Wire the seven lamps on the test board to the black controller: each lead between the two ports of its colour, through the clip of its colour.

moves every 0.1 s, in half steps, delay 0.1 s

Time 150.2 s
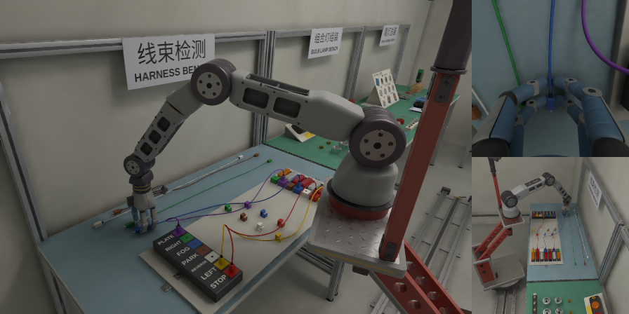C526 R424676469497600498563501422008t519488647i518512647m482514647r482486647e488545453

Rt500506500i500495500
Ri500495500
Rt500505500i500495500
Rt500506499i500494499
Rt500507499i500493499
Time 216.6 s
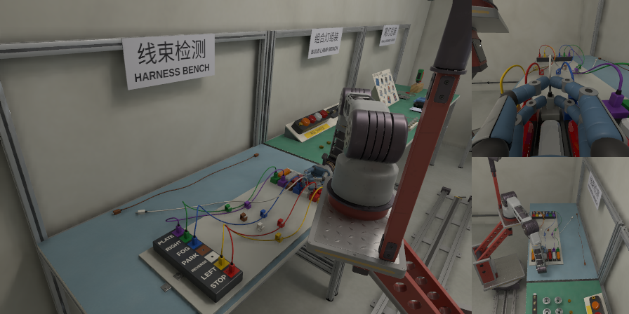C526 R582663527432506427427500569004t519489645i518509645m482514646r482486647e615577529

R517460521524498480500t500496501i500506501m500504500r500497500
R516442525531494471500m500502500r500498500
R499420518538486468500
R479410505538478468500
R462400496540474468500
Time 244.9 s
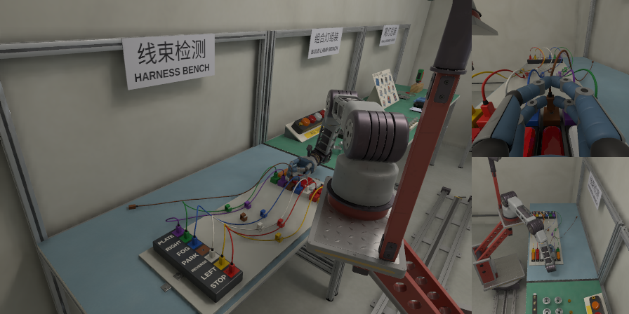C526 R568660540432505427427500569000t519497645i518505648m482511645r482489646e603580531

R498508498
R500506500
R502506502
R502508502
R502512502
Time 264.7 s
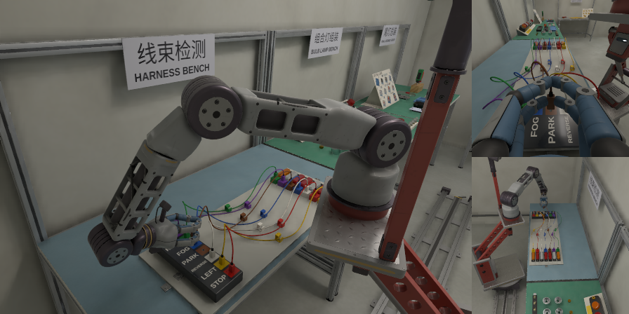C526 R474643425565531569573500431000t519497645i518506647m482512645r482489645e487549398

R515546517521500481500
R512536512515500486500
R510530510510500490500
R505518507
hold
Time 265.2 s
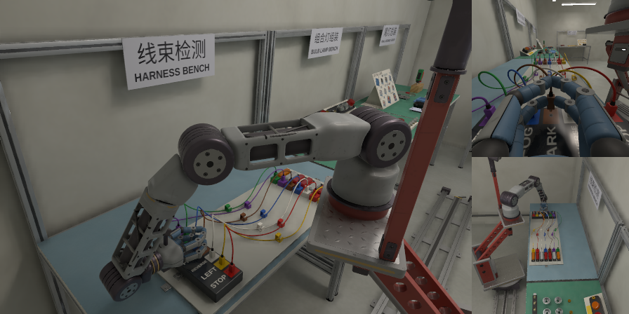C526 R478654429569506572572500431000t519497645i518506647m482512645r482489645e485572398

hold
hold
hold
hold
hold
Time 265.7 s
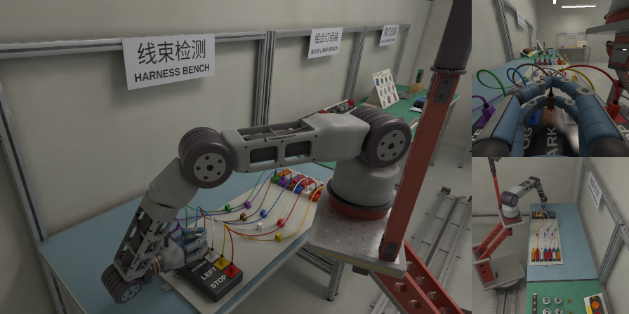C526 R478655430569506572573500431000t519497645i518506647m482512645r482489645e485573398

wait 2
R500502498
R500506498
R499510496
R500510498
R502512502
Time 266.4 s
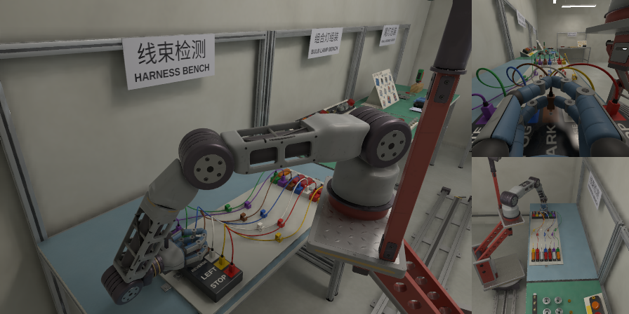C526 R478656429569506572573500431000t519497645i518506647m482512645r482489645e485574398

R503512505
R502510502
hold
R498504500
R498506500
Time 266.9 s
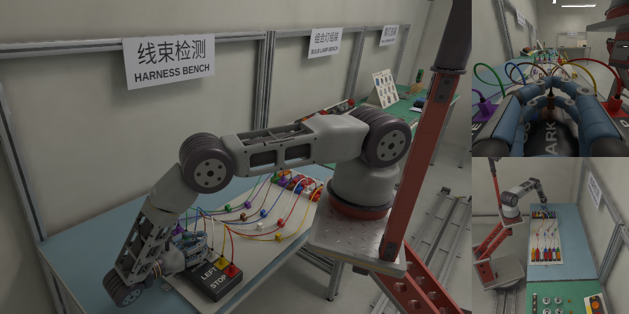C526 R478658429569506572573500431000t519497645i518506647m482512645r482489645e486576398

R498510500
R498514500
R500516500
R500514500
R500512500
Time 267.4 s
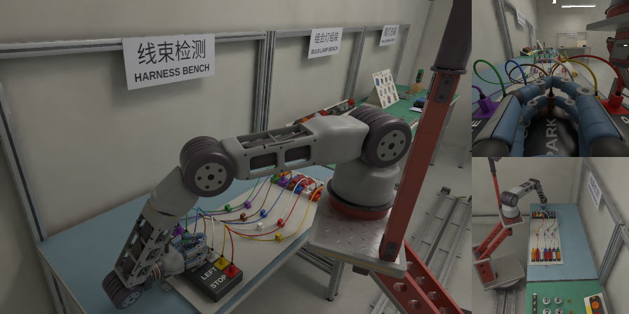C526 R478660429569505572573500431000t519497645i518506647m482512645r482489645e486579398

hold
hold
R500504500t500539466i500447443m500449454r500551453
R500500500t500528479i500457464m500458471r500541470
Rt500505495i500485490m500483493r500516493
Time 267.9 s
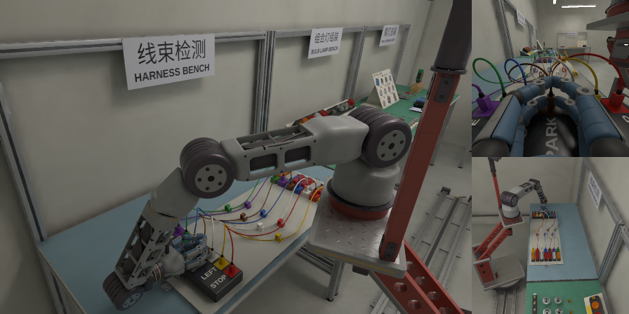C526 R478660429569505572573500431000t519497645i518506647m482512645r482489645e486579398

R498500498t499489501i500508499m500502501r500497501
R493492493495500507500t500489501i500512500m500504501r500495501
R486480485487500514500t500495501i500508501m500500501r500499501
R480456472476500522500t500496501i500506501m500502501r500497501
R482438464469500529500t500494501i500506501m500504501r500495501
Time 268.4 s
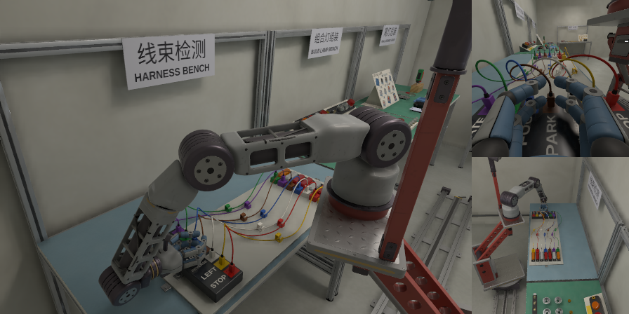C526 R476658427568514572573500431011t519487646i518514646m482515646r482485647e486574398

R496420463466500533500t500491500i500509501m500508500r500492500
R514414466468500531500t500489500i500511501m500510500r500490500
R525410470471500528500t500489500i500511500m500511500r500489500
R531412473471502526500t500489500i500511500m500512500r500488500
R531412473471502526500t500489500i500512500m500512500r500488500
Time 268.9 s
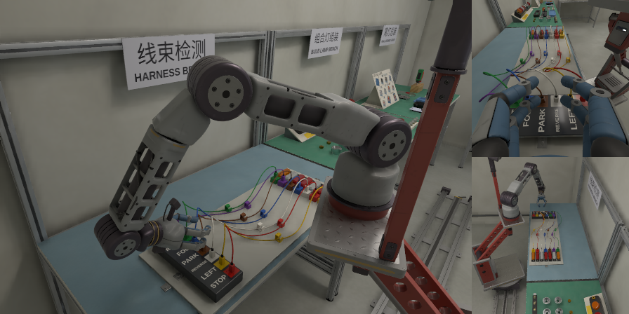C526 R478638418559550564573500432038t519473647i518526647m482526647r482473647e492535396

R531410473473500526500t500489500i500512500m500512500r500488500
R531412473474500524500t500489500i500512500m500511500r500489500
R531418475476500522500
R524436480481502517500
R516456487486502512500
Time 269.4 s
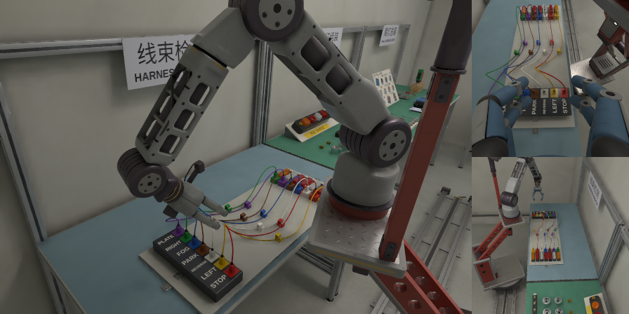C526 R485617411545575549573501432069t519458647i518542647m482542647r482458647e512500400

R507478495
R502490498498500502500
hold
R500500500
hold
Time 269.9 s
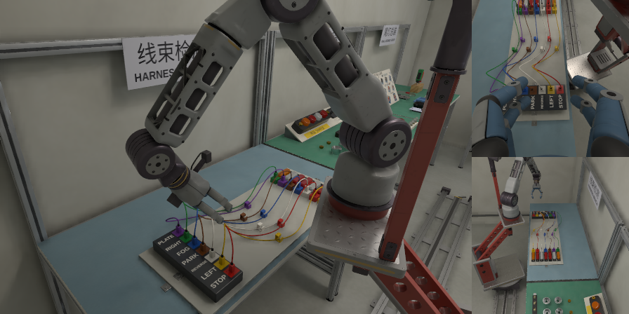C526 R487613410542579545573500432070t519457647i518543647m482542647r482457647e519492402

hold
hold
hold
hold
hold
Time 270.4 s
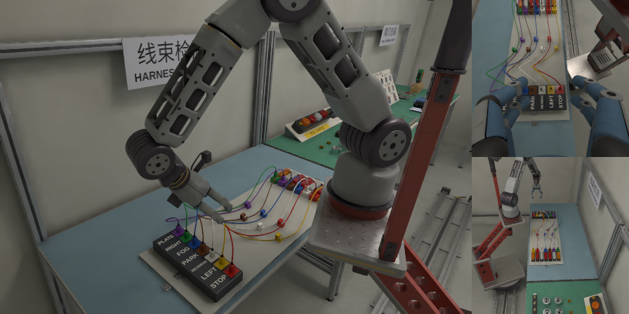C526 R487613410542579545573500431070t519457647i518543647m482542647r482457647e519492402

done
